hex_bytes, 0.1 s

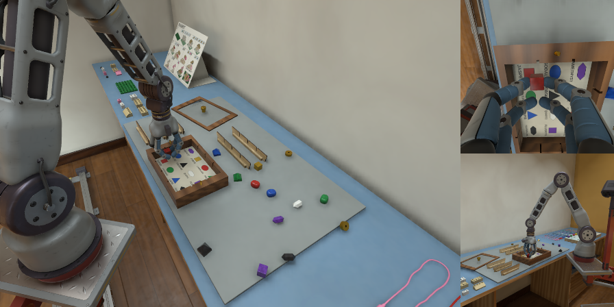R -224 573 707, -1 100 -1, 85 1 53, 18, tips 18 -17 147, 18 17 147, -18 10 144, -18 -8 144. Base. Camera 1402, 0 63 77, 100 0 0

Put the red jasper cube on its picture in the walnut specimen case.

8097FF807800800800F95800800800800800800800800800800800800800800800
